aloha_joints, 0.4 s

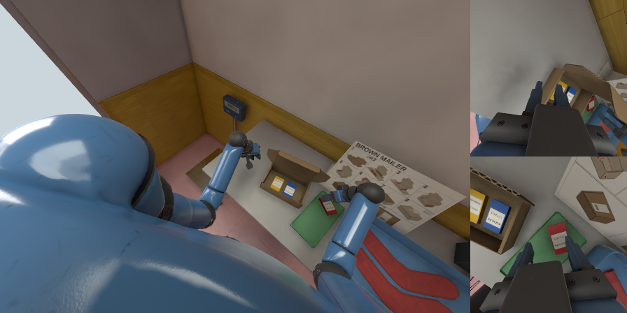R joints 6 14 95 11 -96 -40, 567 -228 116, 23 16 -96, 58 -81 0, 65. L joints 4 7 111 17 -94 25, 553 184 176, 42 -26 -87, 32 -85 41, 26. Torso joints 722. Base. Camera 92 37 856, 49 29 -82, 51 -86 0
[0.068, 0.129, 1.941, 0.291, -1.635, 0.444, 0.28, 0.113, 0.249, 1.650, 0.191, -1.681, -0.691, 0.69, 0.722, 0.000, 0.000, 0.000]

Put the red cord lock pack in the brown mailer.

[0.069, 0.129, 1.941, 0.291, -1.635, 0.444, 0.28, 0.169, 0.270, 1.498, 0.198, -1.595, -0.864, 0.69, 0.722, 0.000, 0.000, 0.000]
